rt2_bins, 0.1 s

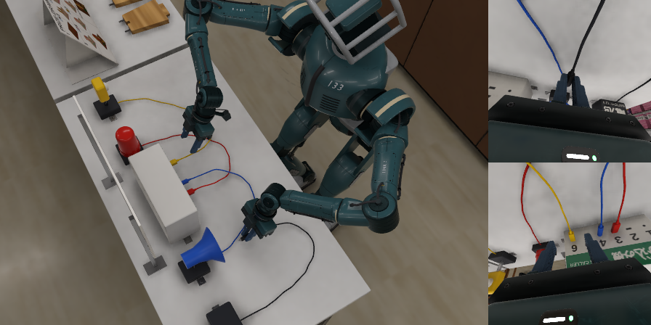R 514 -150 128, 42 -4 -91, 9 100 0, 56. L 528 198 59, 42 -2 -91, 7 100 1, 11. Base. Camera 861 633 1557, -28 -38 -88, -82 58 1

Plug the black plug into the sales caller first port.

0 124 128 130 128 127 128 107 129 109 129 128 128 126 255 128 128 128
